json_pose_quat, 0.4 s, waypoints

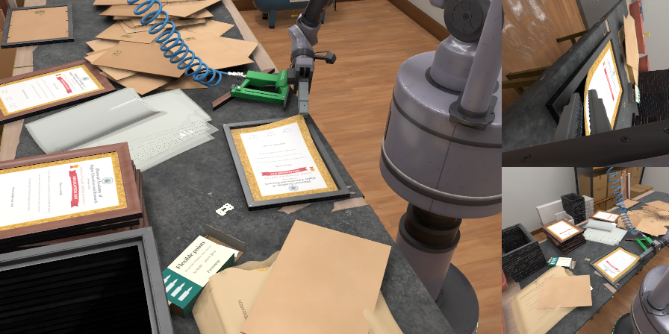R 392 33 41, -42 79 -44, -21 38 90, 12. Camera -76 1165 802, 38 -69 -62, -87 -50 2
{"arm": {"position": [0.392, 0.033, 0.041], "rotation": [0.128, 0.206, -0.822, -0.515], "gripper": 0.012}}

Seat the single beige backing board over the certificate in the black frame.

{"arm": {"position": [0.404, 0.010, 0.065], "rotation": [0.128, 0.206, -0.823, -0.514]}}
